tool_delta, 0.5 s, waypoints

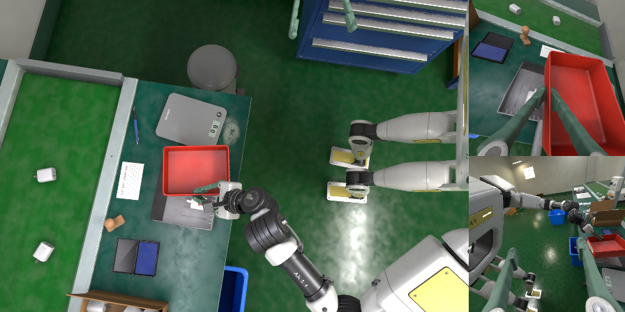R 206 707 445, 11 33 -94, -99 3 -11, 124. L -108 1017 86, -69 70 16, 8 -15 99, 3. Camera 1157, 0 98 20, 100 0 0

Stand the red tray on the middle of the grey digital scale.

R500500500 L499639565507502492497
